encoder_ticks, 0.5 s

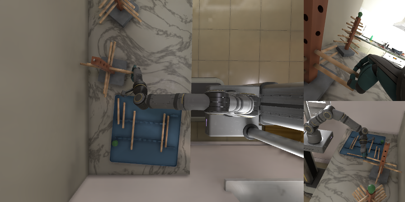R joints 6 45 6 80 114 -62 -38, 598 -166 163, 34 -24 -91, -20 -96 18, 1, tips 15 29 89, 16 47 91, 5 38 53. Torso joints 571. Base. Camera 519 -45 1106, -3 3 -100, -100 0 3
2119,2554,2114,2953,3350,1340,1611,1,15,29,89,16,47,91,5,38,53,571,0,0,2048

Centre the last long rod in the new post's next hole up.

2123,2643,2122,2803,3361,1316,1553,0,18,46,80,19,32,81,5,38,53,571,0,0,2048
